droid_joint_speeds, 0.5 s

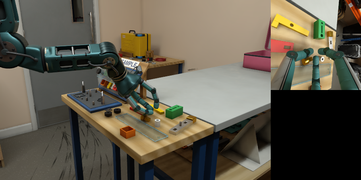R joints 17 -5 96 28 -62 62, 479 -114 895, 54 -43 -73, -27 -90 33, 15, tips 0 -16 152, 13 8 152, -14 8 152. Torso joints 825. Base. Camera 22 -719 1192, 52 80 -29, 84 -55 -1

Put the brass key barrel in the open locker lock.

[0.19, 0.35, -0.13, 0.17, -0.58, 0.88, 0.87, 0.000, 0.000, 0.000, 0.000, 0.000, 0.000, 0.000, 0.000, 0.000, 0.000, 0.000, 0.000, 0.000]
